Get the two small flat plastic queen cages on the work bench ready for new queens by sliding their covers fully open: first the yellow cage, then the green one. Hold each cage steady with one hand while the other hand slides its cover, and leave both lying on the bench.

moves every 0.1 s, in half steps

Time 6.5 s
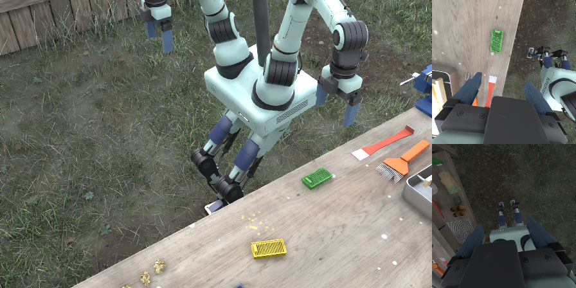C543 R458682566500600500444500583094e477645634 L580694494500600500444500583094e565639568

L500500500500500500460
L498500497497496502460
L496500493492490502460
L486502481485480507460
L473506463477472509461
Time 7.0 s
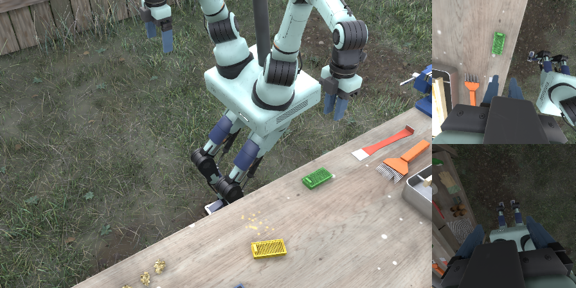C543 R458682566500600500444500583094e477645634 L579694493498600495439503579015e565639569

L455510438472462512500
L438514414467456515500
L423518392464452517500
L410522379462450518500
L404524369461450517500
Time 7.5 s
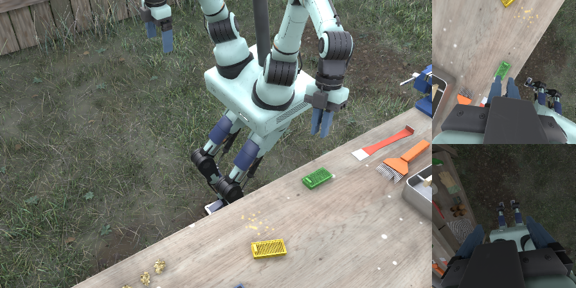C543 R458682566500600500444500583094e477645634 L568697477494597475420510560015e564639567

L401524364461450517500
L399526360463452516500
L399528360464454517500
L399530360465456516500
L399532360465458516500
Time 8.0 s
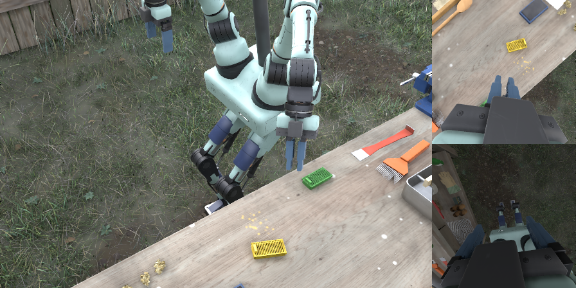C543 R458682566500600500444500583094e477645634 L547703448497586449404512525015e560643554

L398536363464458515500
L399540365464458515500
L404544373464458515500
L415548383467462515500
L431548406471466513500
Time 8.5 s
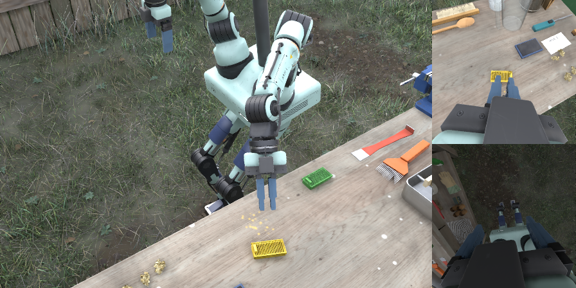C543 R458682566500600500444500583094e477645635 L530711424506574432400505496015e553654534

L450546430476472510500
L468538456483480506500
L483528475
L493518488
L500510496
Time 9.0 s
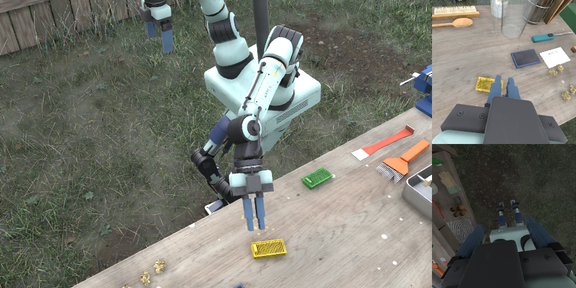C543 R458682566500600500444500583094e477645634 L525718416511567427401500485015e546661527

hold
hold
hold
R500500500500500500460 L500504500
R500500500500500500460 L501522495
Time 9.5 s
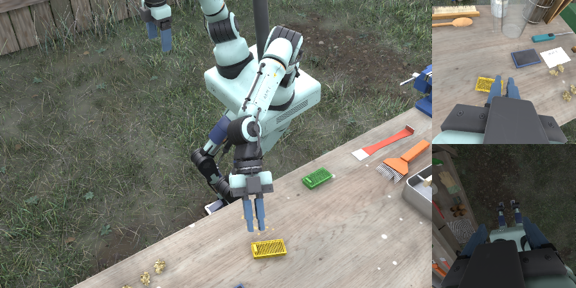C543 R458682566500600500444500583064e477645634 L525718416511567427401500485015e546661527

R500500500500500500472 L500544488
L501562486
L502570485
L501564490
L501552495
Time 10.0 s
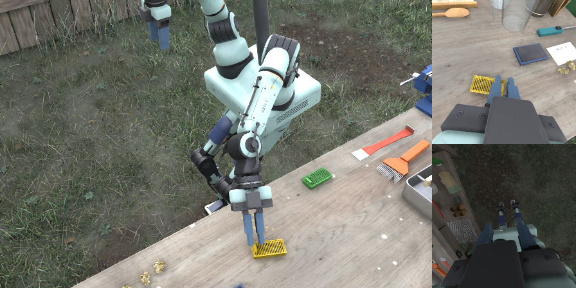C543 R458682566500600500444500583052e477645634 L525730414511567427401500485015e544665523

L501536497
L501524497
hold
hold
L500502500
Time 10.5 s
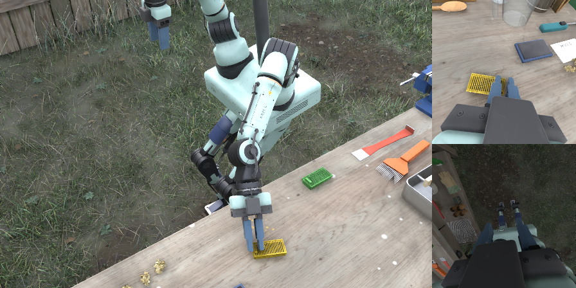C543 R458682566500600500444500583052e477645634 L525733414511567427401500485015e543667522

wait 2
L500500500500500500497
hold
L500500500500500500497
hold
L500500500500500500497
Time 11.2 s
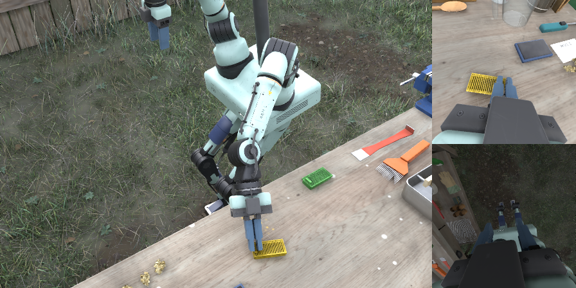C543 R458682566500600500444500583052e477645634 L525733414511567427401500485008e543667522

hold
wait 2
R502500499496498498500 L500490500
R502502496488496496500 L500470500500500500506
R504506491478494490500 L499448503
R506510482465490484500 L497430507
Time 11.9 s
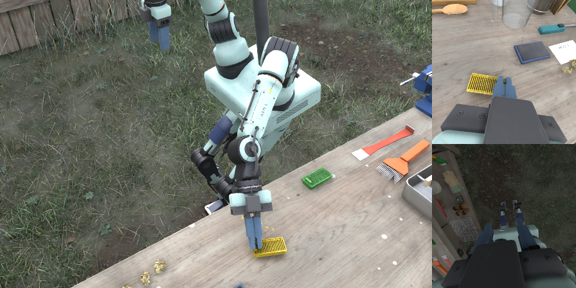C543 R458682565502600495443505582052e477645637 L525730414511567427401500485005e544666523

R508516474454486479500 L492426517502500503500
R513524464445482475500 L485428530511498510500
R515530456439482474500 L477436547520498518500
R519534451436480471500 L469446564533496527500
R519538446436480471500 L458454582541498533500
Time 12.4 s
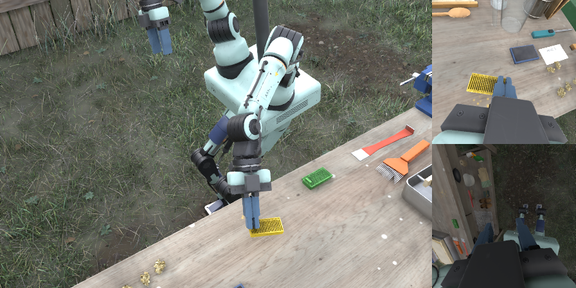C543 R460686559518593467439537570052e474644649 L523718418508572431401496484005e547661527

R520540444435480470500 L449462597547498539500
R520542441435482470500 L440466614551498542500
R522544440433482471500 L433468628553496545500
R522544440434482472500 L428470642556496546500
R523546437436482471500 L420470654557496547500
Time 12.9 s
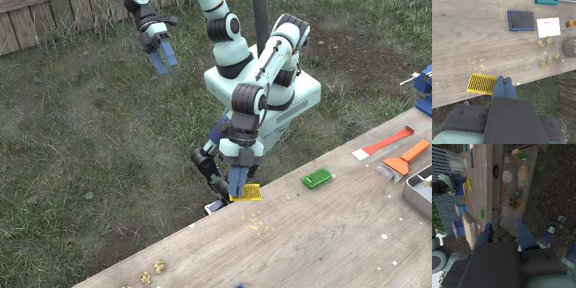C543 R465694548542565436442573537052e471645652 L512711438488589456406476477005e551655533

R523546437437484473500 L415470664557496547500
R524544436438484472500 L412470671559496546500
R526540435437484473500 L411470676559496546500
R529538436437484473500 L409470677559496546500
R530532437439484474500 L412472671556496546500
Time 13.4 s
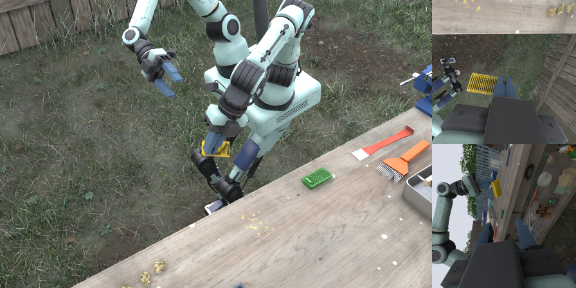C543 R471704535560522423458590493052e459654641 L494704473457590493418458461005e555648543

R529526440445486475500 L420474657552496543500
R529518447453488480500 L432478630545496536500
R528510457462490483500 L448484599537496529500
R524504467472494489500 L463490567527498521500
R519500474484496493500 L476496541
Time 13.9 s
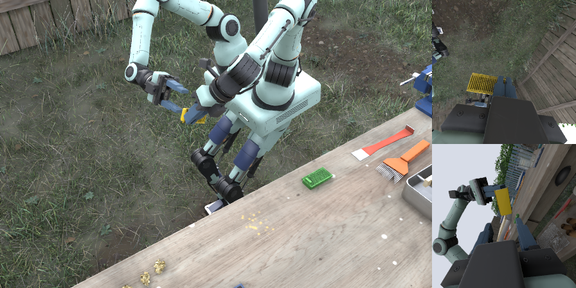C543 R476707525568490427472588462052e448669627 L481700497437576515430453446005e557644551

R515500482 L486498523
L493500511
hold
hold
hold
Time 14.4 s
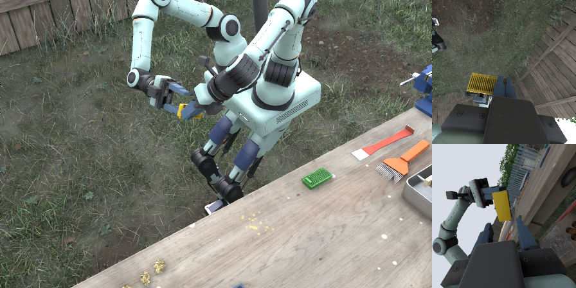C543 R478707523568487428474587459052e448671625 L479700500435574518431453445005e557643552

hold
R515498486e508498486
R530496472e513500476
R543494460
R546492456
R539492460
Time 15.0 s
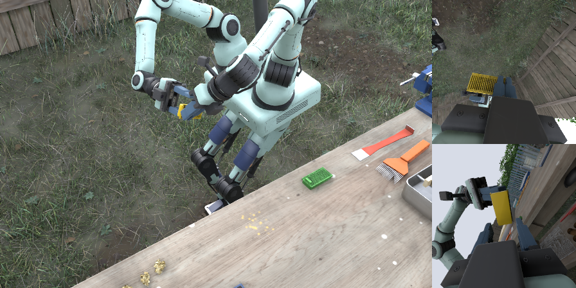C543 R482707519568487428474587459052e450672621 L479700500435574518431453445005e557643552

R530494468
R520498479
R512498488
R506498494
hold
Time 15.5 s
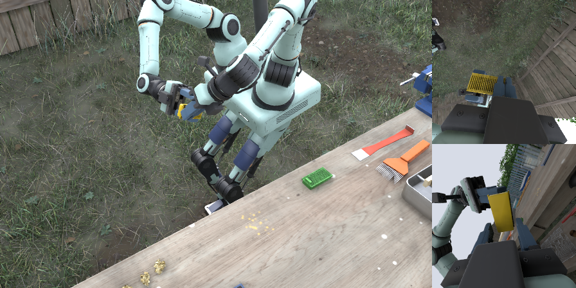C543 R487706514568487428474587459052e451672618 L479700500435574518431453445005e557643552

hold
hold
R500500500499500498497
hold
R500500500500500500497
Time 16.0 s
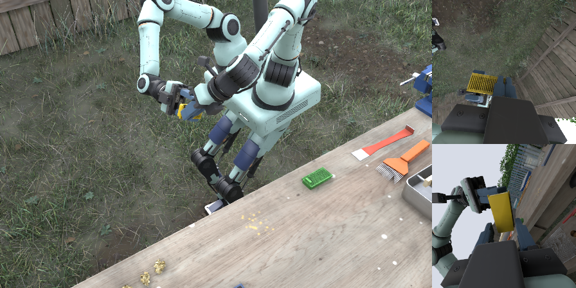C543 R488706513568486428474587459049e451672618 L479700500435574518431453445005e557643552

R500500500500500500500
R500500500500500500497
hold
R500500500500500500497
hold
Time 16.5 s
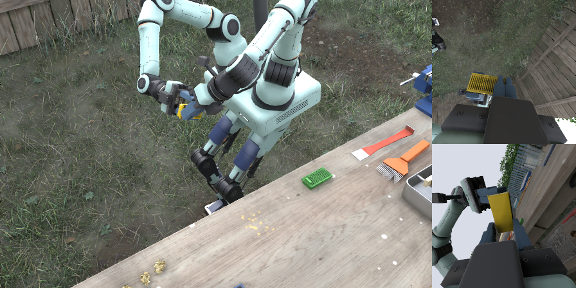C543 R488706513568486428474587459040e451673618 L479700500435574518431453445005e557643552

R500500500500500500497
hold
R500500500500500500497
hold
R500500500500500500497
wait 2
L495498496
L489494490
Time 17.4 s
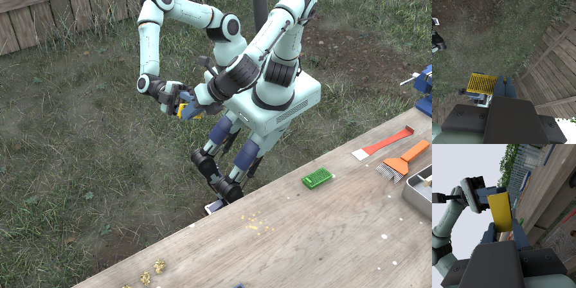C543 R487706513568486428474588459036e451673618 L479700500435574518431453445005e557643552

L481488484
L473482479
L468478475500498500500
L467478473
L468478475
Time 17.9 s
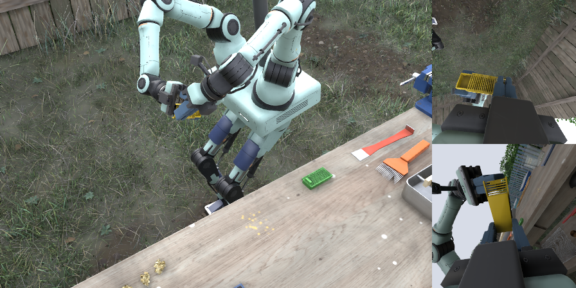C543 R488706513568486428474588459036e451673618 L475697497435574518431453444005e555645547

L472482477
L478486483
L486490488
hold
hold
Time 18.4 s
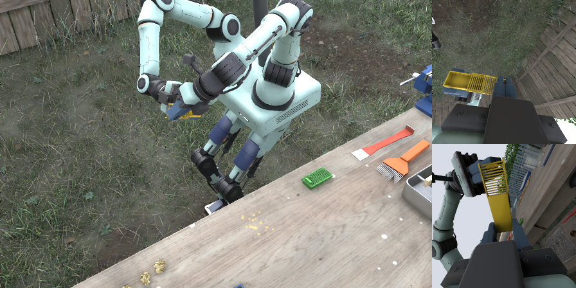C543 R487706513568487428474588459036e451673618 L471694493435574518431454444005e553648543

hold
hold
R503500501498500501516
hold
R501500502
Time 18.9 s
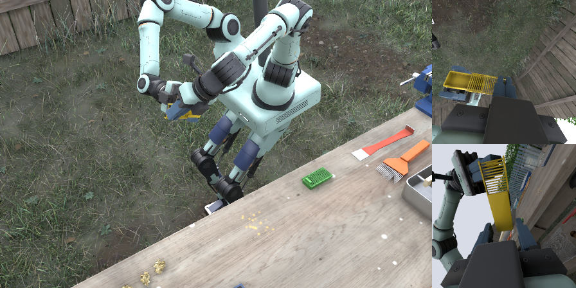C543 R488706513568486428474587459052e451673618 L471694493435574517432453444005e553648543

R500500500500500500500
R494502506 L504502495497500499500
R486504516 L511504484494502494500
R474506527 L524508459486502488500
R465506538 L537514433476502480500
R462508542 L552524401465502470500e492524463
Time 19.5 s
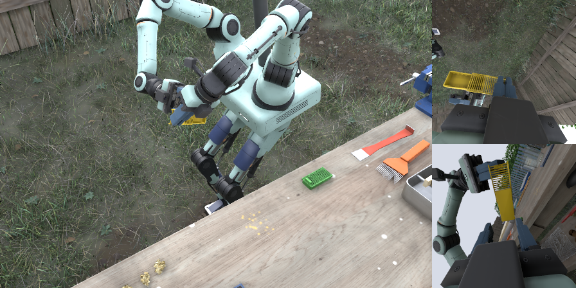C543 R484707517568486428474587459052e450672620 L474695487440579512428454449005e552649542

R465506538 L568534370455504462500
R472506531 L580540346448504457500
R481504519 L586542333444504454500
R490502511 L586542330443504453500
R494502506 L584542334443504453500
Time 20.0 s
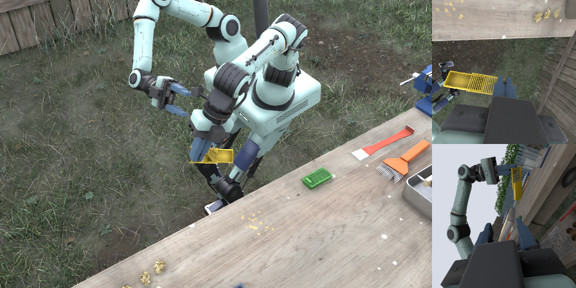C543 R479708522568486428474587459052e448671624 L489703457466592484414462465005e549656532

L582542338442504451500
L577542345440504452500
L572540353440506452500
L567540363440506452500
L561544374442506451500
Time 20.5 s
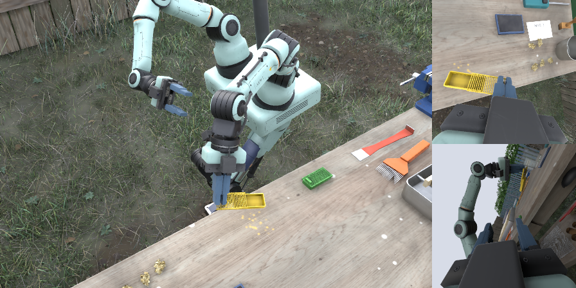C543 R479708523568486428474587459052e448671625 L504711429494586450404481479005e543664525

L556550384442506451500
L546562402448506457500
L533576424460506468500
L521584450474504481500
L511584472
